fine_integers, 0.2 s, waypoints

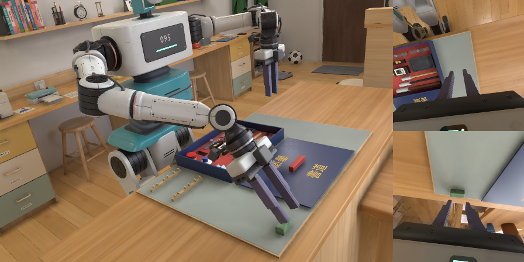R 711 -238 60, 57 6 -82, -5 100 4, 44. L 394 268 146, 0 1 -100, 7 100 1, 28. Base. Camera 1000 -792 554, -64 66 -41, 75 65 -14
71125,-23842,5977,-456,25382,690,4366,39429,26781,14557,-1150,-31391,-80,2791,0,0,0

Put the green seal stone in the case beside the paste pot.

71826,-24360,5630,-884,25237,291,4366,39476,26747,14583,-1218,-31426,28,2791,3,-7,-3
